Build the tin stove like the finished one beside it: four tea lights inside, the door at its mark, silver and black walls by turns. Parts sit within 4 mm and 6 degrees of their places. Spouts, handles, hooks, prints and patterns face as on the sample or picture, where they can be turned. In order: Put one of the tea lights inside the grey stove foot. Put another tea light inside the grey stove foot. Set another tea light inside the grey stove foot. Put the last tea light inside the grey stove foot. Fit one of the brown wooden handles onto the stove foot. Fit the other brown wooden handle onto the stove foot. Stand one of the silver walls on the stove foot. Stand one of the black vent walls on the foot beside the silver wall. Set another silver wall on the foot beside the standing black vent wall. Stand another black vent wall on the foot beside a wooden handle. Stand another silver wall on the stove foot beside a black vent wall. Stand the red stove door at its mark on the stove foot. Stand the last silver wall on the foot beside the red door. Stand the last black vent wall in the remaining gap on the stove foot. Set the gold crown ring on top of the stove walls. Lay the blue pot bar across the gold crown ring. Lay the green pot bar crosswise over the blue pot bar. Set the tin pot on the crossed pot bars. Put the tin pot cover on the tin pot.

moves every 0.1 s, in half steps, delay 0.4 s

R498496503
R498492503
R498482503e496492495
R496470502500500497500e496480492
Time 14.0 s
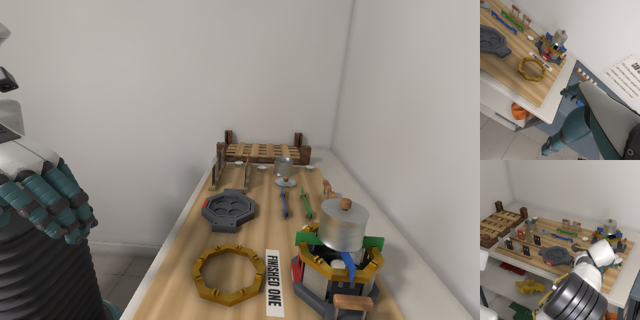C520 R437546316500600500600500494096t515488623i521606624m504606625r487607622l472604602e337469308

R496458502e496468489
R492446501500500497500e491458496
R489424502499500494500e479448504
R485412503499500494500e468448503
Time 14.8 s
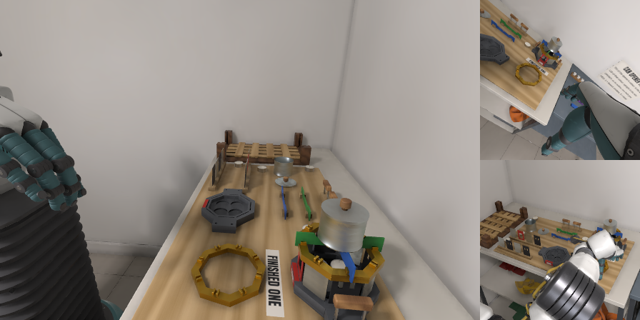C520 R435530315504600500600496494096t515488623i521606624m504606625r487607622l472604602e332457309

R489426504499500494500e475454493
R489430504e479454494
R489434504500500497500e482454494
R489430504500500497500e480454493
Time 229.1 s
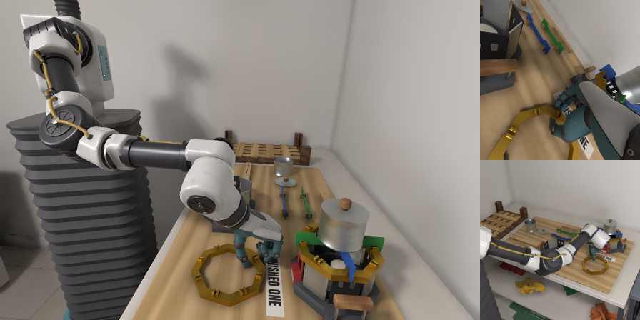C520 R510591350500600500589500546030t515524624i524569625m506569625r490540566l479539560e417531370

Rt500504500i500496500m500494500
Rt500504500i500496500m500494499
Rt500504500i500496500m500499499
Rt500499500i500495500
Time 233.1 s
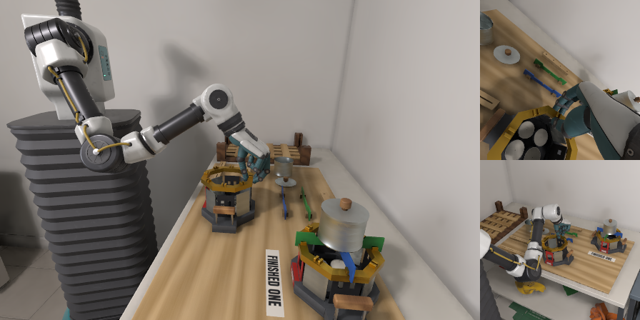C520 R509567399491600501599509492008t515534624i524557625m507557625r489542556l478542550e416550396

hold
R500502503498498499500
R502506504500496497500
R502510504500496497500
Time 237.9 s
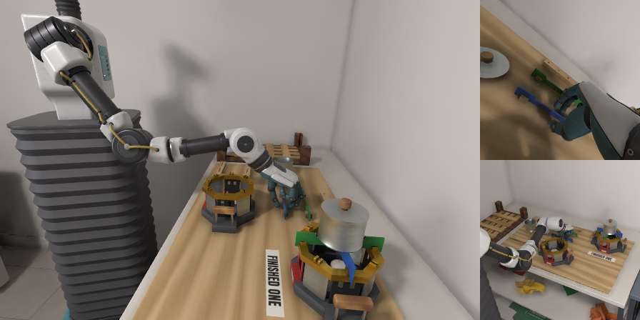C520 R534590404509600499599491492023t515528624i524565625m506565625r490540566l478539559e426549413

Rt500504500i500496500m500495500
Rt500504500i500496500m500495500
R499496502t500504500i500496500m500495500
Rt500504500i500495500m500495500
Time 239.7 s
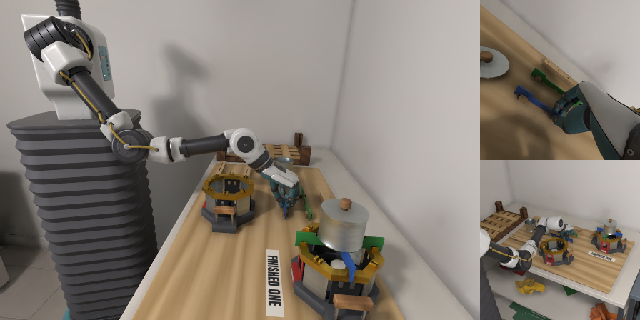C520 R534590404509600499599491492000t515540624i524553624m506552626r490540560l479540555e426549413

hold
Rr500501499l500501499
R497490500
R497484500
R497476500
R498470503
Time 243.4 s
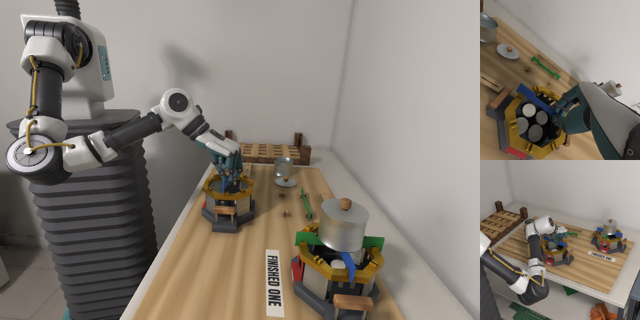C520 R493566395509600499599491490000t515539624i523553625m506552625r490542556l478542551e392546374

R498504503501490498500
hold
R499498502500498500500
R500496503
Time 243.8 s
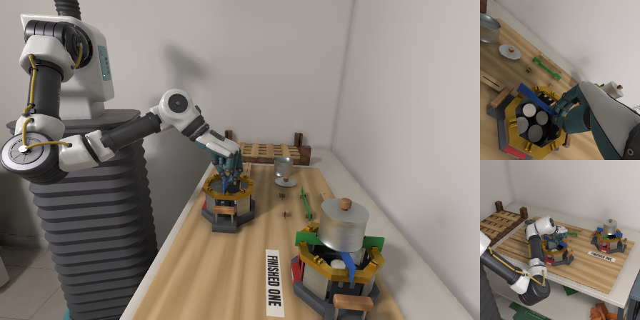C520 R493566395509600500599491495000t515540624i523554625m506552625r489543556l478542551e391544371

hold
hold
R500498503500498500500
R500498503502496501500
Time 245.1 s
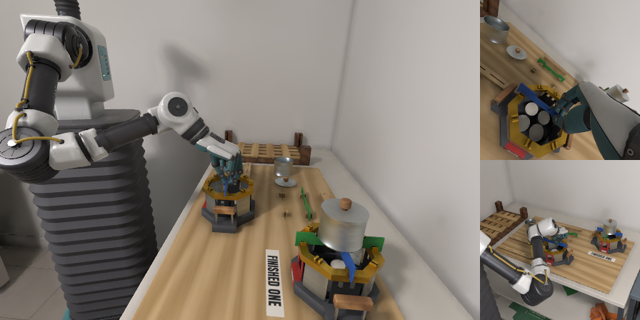C520 R493568395509600502600491500000t515540624i523554625m506552625r489543556l478542551e390542368

R502506504503500500500
R500504503503500500500
hold
hold
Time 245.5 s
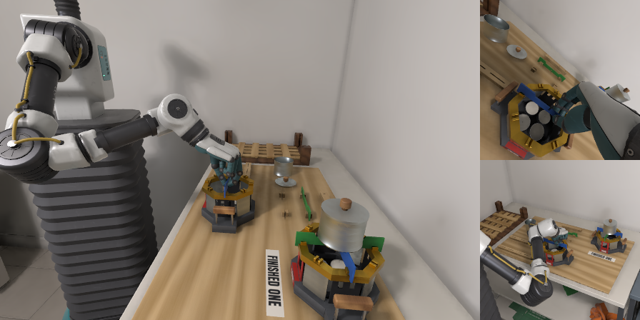C520 R493568395509600502600491500000t515540624i523554625m506552625r489543556l478542551e390542368

hold
R502498504
hold
R502498504502500501500
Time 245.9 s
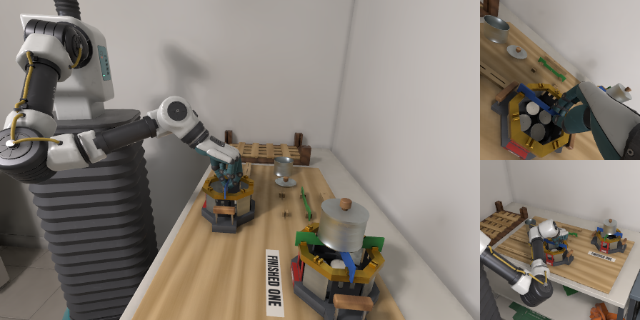C520 R493569395510599503600490500000t515540624i523554625m506552625r489543556l478542551e390542368

hold
hold
hold
Rt499508497i500497499m500496498
Rt499500500i500499500m500499500
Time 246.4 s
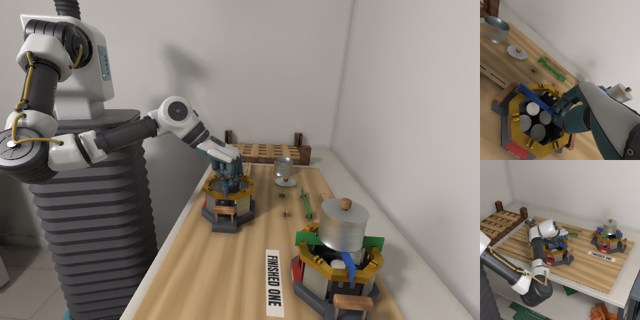C520 R493569395509600504600491500000t515540624i523554625m506552625r489543556l478542551e390542368

Rt500498500i500502500m500502500
Rt500496500i500504500m500504500
R499500502t500490499i500511500m500513500r500499502l500499501
Rt500490500i500510500m500513500r501497503l501498505
Rt500494500m500508500r500498506l500499503
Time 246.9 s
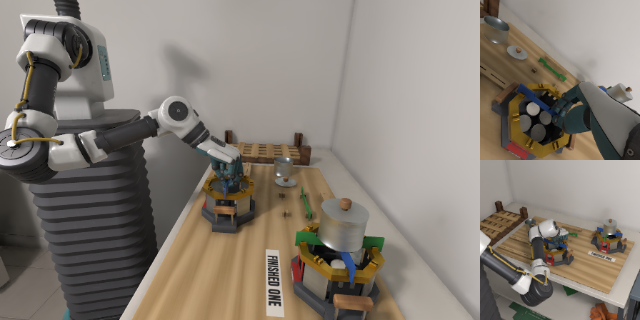C520 R493569395509600504600491500000t515538625i524554625m506552626r489543556l478542551e390542368

R500496503i500502500r500499504l501498504
Rl501498503
Rr500500502l501499503
Rr500500502
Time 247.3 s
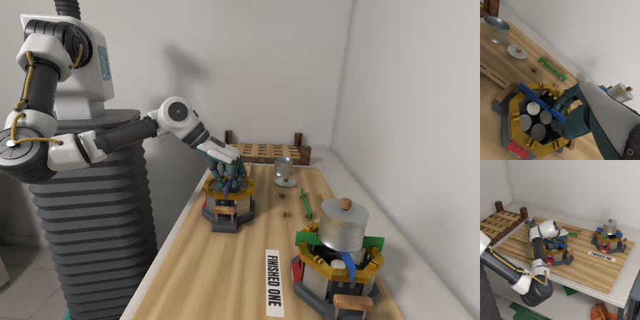C520 R493570395509600504600491500021t515529624i524564625m506565626r490541558l478540554e390542368

Rr500500502l500500502
Rr500500502
Rr500500502
R500486503r500500502
R500468503
R510456503
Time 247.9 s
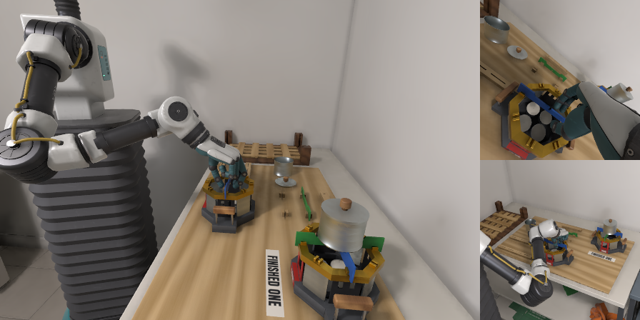C520 R493570395509600504600491500022t515528624i524565625m506566626r490540564l478539559e390542368

R528462506498502499500
R556480510497504500500
R583500513
R602514518497504500500
R611520519497504500500
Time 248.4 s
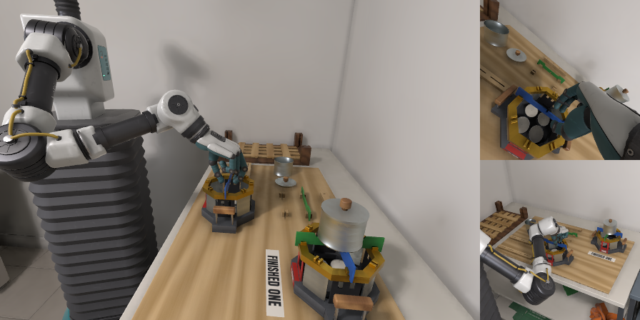C520 R494565395509600504600491500022t515528624i524565625m506566626r490540566l478539559e392539366

R614522519497506500500
R612520518497506500500
R611520516497506498500
R609520515497506498500
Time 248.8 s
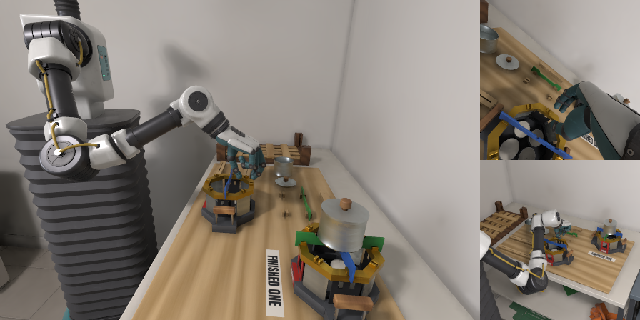C520 R508564397509600503600491498022t515528624i524565625m506566626r490540566l478539559e406549384

R600524514497506498500
R587532511
R568544509497504498500
R541562506
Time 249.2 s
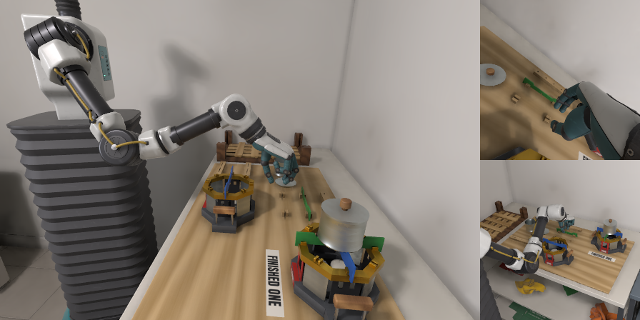C520 R533569401508600501600492494022t515528624i524565625m506566626r490540566l478539559e430544408

R516576502
R500572497
R495552496
R496524499
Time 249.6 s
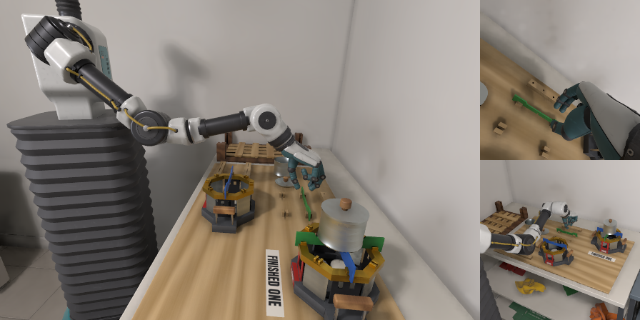C520 R548575403508600500599492492022t515528624i524565625m506566626r490540566l478539559e441535415

hold
R497496500
hold
hold
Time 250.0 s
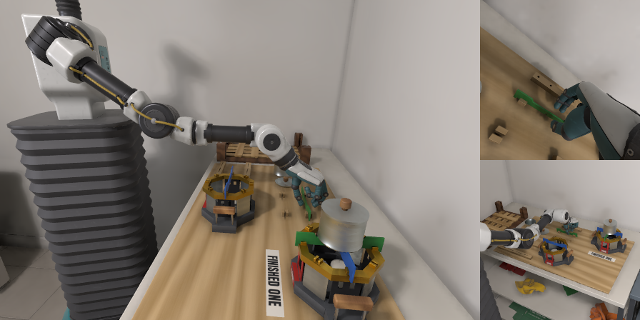C520 R550588403508600500599492492022t515528624i524565625m506566626r490540566l478539559e444532418

hold
hold
R494494501
hold
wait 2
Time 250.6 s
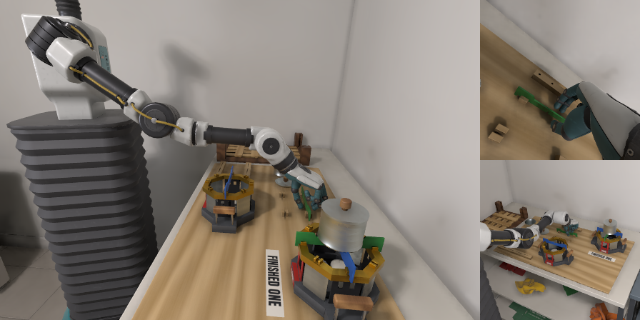C520 R550590403509600499599491491022t515528624i524565625m506566626r490540566l478539559e444532418

Rt500501500m500498500
R497496500t500505500i500496500m500494500
hold
Rt500505500i500495500m500494500
Rt500505500i500495500m500494500
Rt500504500i500495500m500494500
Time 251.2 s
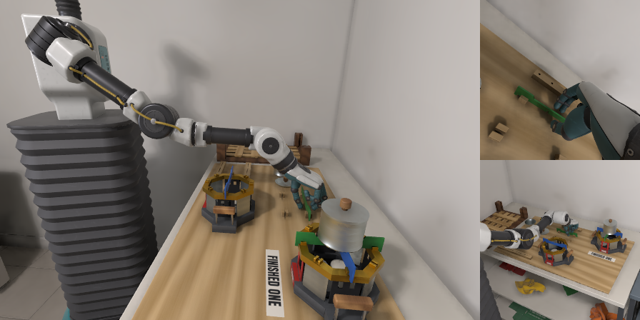C520 R550590403509600499599491491022t515528624i524565625m506565626r490540566l478539559e444532418

Rt500505500i500495500m500494500
R496496502t500505500i500495500m500495499
Rt500505500i500495500
Rt500502499i500499500
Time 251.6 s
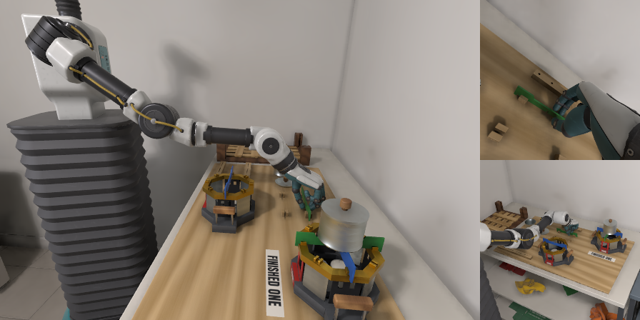C520 R550590403509600499599491491009t515534624i524560625m506558626r490540566l478539559e444532418

Rt501508497i499498499m499495498r500500499
Rt502514494i498495497m499492496r500500497l501501497
Rt502516494i498494497m499491495
Rr500500497
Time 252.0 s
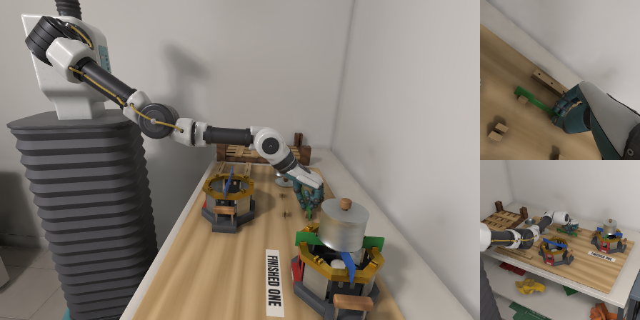C520 R550590403509600499599491491000t515538625i524554626m507553626r490540566l478539559e444532418

Ri499494498r500500497l501501498
Rl501501498
Rr500500497l500500498
Rl500500498
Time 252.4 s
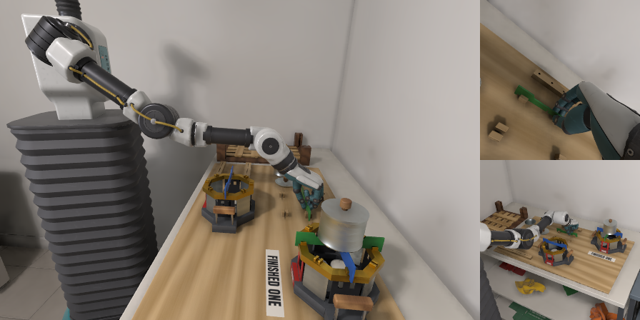C520 R550590403509600499599491491000t515539624i523553625m506552626r490540563l479539557e444532418

Rr500501497l500500498
hold
Ri499495498r500501498l500501498
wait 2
R497490500t501515495r500501499l500501499
R497484500
R497476500
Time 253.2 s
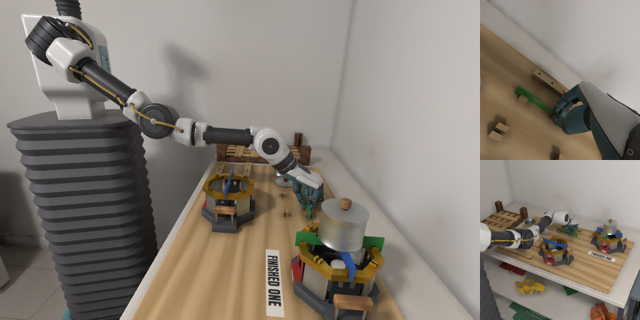C520 R550590403509600499599491491000t515539624i523553625m506552626r490541557l478541552e444532418

R496470502
R496454502
R496434502
R496410502
R492390501
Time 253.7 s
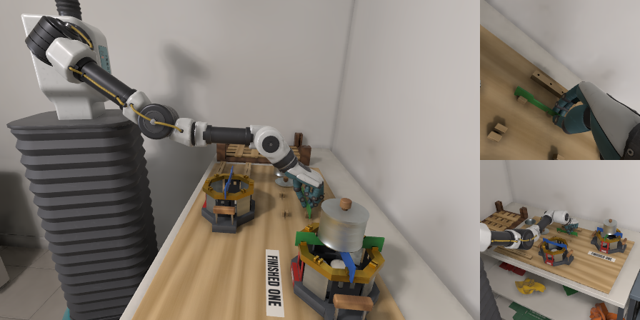C520 R550588402509600499599491491000t515539624i523553625m506552626r490542556l478542551e443533418

R480394500500494500500
R464416501500486500500
R457448500499474502500
R461468498499464502500
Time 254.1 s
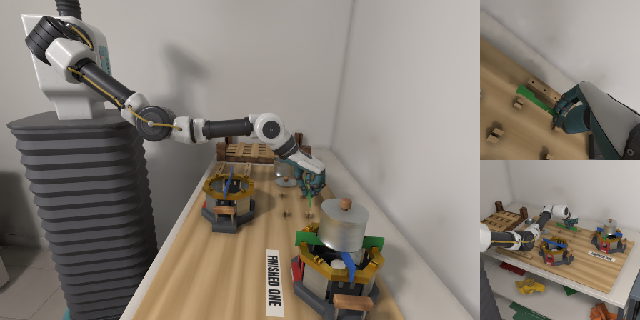C520 R550577403509600499599491491000t515540624i523553625m506552625r490542556l478542551e442534416

R466482499502460501500
R466490499502458501500
R460494500500458500500
R454494498500458500500
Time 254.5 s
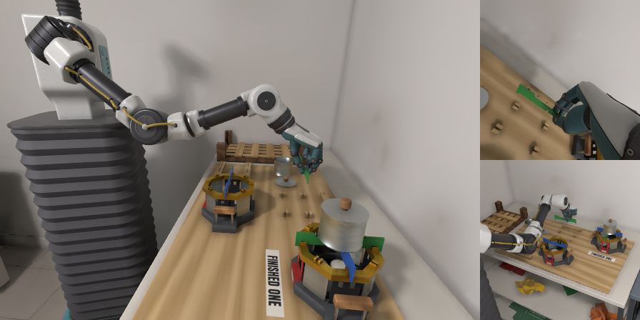C520 R545561402509600500600491500000t515540624i523553625m506552625r490542556l478542551e440536411

R450494500500458500500
R450494500502458501500
R450496500502458501500
R451496498502460501500
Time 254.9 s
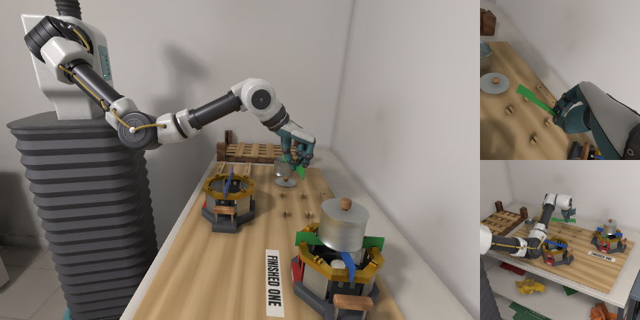C520 R538559402508600502596491527000t515540624i523553625m506552625r490542556l478542551e436537403

R451496498500460500500
R451496498500458500500
R451496498502458501500
R451496498502458501500
